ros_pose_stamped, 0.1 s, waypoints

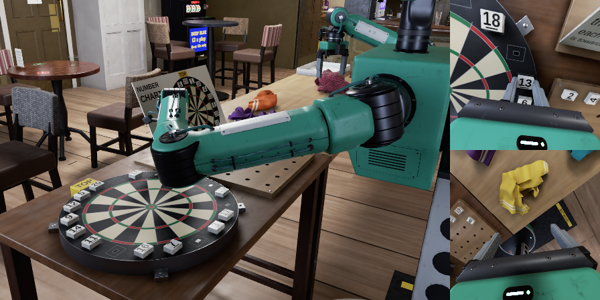R 392 -480 254, 0 0 -100, -48 -88 0, 110. L 628 197 44, 0 0 -100, 0 -100 0, 33. Base. Camera -64 1085 545, 47 -80 -37, -86 -52 2
right_pose: {position: {x: 0.3922, y: -0.4795, z: 0.2539}, orientation: {x: -0.969, y: 0.247, z: 0.003, w: 0.001}}
right_gripper: {position: 0.1100}
left_pose: {position: {x: 0.6283, y: 0.1968, z: 0.0443}, orientation: {x: -1.000, y: -0.001, z: 0.002, w: 0.000}}
left_gripper: {position: 0.0330}
base: {forward: 0.0000, left: 0.0000, turn_left: 0.000}

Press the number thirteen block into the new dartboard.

right_pose: {position: {x: 0.3929, y: -0.4789, z: 0.2538}, orientation: {x: -0.969, y: 0.245, z: 0.002, w: -0.003}}
left_pose: {position: {x: 0.6288, y: 0.1968, z: 0.0314}, orientation: {x: -1.000, y: -0.002, z: 0.001, w: 0.001}}
left_gripper: {position: 0.0000}
base: {forward: 0.0002, left: 0.0006, turn_left: 0.000}
